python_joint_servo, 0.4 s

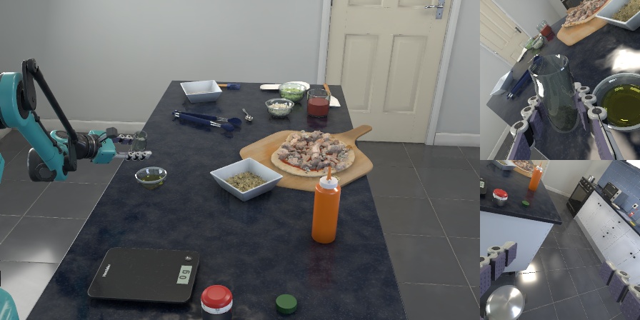R joints 20 -1 151 68 77 77, 400 -65 261, 52 77 -37, 85 -44 29, 116. L joints 100 66 138 66 55 74, 78 988 101, 63 70 -34, 53 -70 -47, 39. Torso joints 252. Camera 473 -328 763, -7 88 -46, 100 8 0
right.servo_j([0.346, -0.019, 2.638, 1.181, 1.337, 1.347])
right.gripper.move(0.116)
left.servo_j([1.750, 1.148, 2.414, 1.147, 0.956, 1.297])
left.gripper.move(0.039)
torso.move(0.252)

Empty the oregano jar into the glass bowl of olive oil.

left.servo_j([1.747, 1.146, 2.403, 1.136, 0.955, 1.050])
left.gripper.move(0.000)
